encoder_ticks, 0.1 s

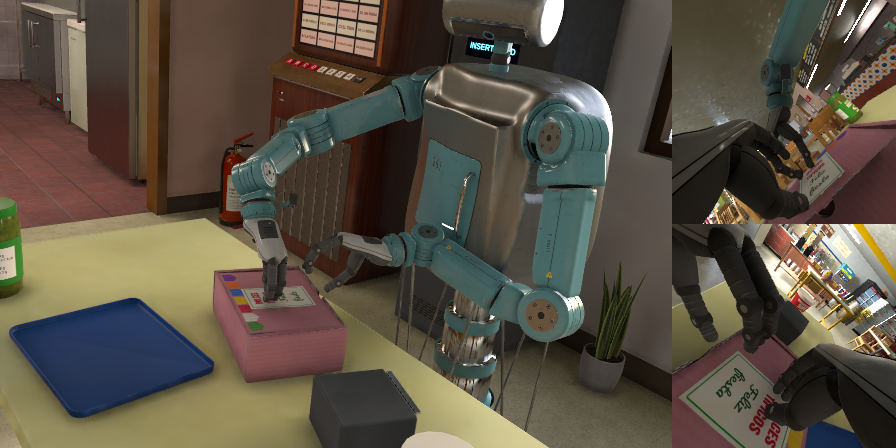R joints 73 11 -82 64 94 -56 -46, 508 35 113, 0 0 -100, 1 100 0, 15, tips 17 31 125, 22 61 125, 4 62 126. L joints 9 19 -63 119 -63 -66 71, 408 35 137, 70 -3 -71, -71 6 -70, 49, tips 15 -15 125, 21 -80 125, 4 -78 125. Torso joints 353. Base. Camera 879 1112 667, -39 -86 -34, -92 38 10
2874,2177,1121,2781,3118,1416,1520,15,17,31,125,22,61,125,4,62,126,2148,2270,1329,3399,1332,1296,2858,49,15,-15,125,21,-80,125,4,-78,125,353,0,0,2048

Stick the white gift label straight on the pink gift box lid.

2863,2214,1106,2872,3084,1434,1584,13,16,33,124,22,61,125,4,61,125,2151,2344,1365,3500,1424,1301,2796,57,15,-11,125,21,-83,125,4,-82,125,353,0,0,2048
